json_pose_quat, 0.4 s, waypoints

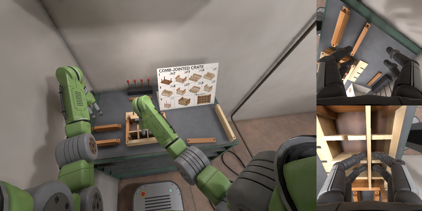R 447 26 85, 0 -1 -100, -100 -4 0, 16, tips 19 -16 146, 18 16 146, -18 16 147, -18 -16 146. L 548 314 191, 0 0 -100, 86 52 0, 79, tips 18 48 147, 18 -47 146, -18 -47 147, -18 47 147. Base. Head -6 54. Camera 106 -6 797, 58 -6 -81, -11 -99 0
{"right": {"position": [0.447, 0.026, 0.085], "rotation": [0.003, 0.721, -0.693, 0.002], "gripper": 0.016, "thumb": [0.019, -0.016, 0.146], "index": [0.018, 0.016, 0.146], "middle": [-0.018, 0.016, 0.147], "ring": [-0.018, -0.016, 0.146]}, "left": {"position": [0.548, 0.314, 0.191], "rotation": [0.001, -0.491, -0.871, 0.002], "gripper": 0.079, "thumb": [0.018, 0.048, 0.147], "index": [0.018, -0.047, 0.146], "middle": [-0.018, -0.047, 0.147], "ring": [-0.018, 0.047, 0.147]}, "base": [0.000, 0.000, 0.000], "head": [-0.106, 0.943]}

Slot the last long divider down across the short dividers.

{"right": {"position": [0.430, 0.013, 0.137], "rotation": [0.004, 0.721, -0.693, 0.002], "middle": [-0.018, 0.015, 0.147]}, "left": {"position": [0.606, 0.184, 0.166], "rotation": [-0.001, -0.642, -0.766, 0.000], "gripper": 0.120, "thumb": [0.018, 0.067, 0.147], "index": [0.018, -0.068, 0.147], "middle": [-0.018, -0.068, 0.147], "ring": [-0.018, 0.068, 0.147]}, "base": [0.000, 0.000, 0.001], "head": [-0.104, 0.943]}
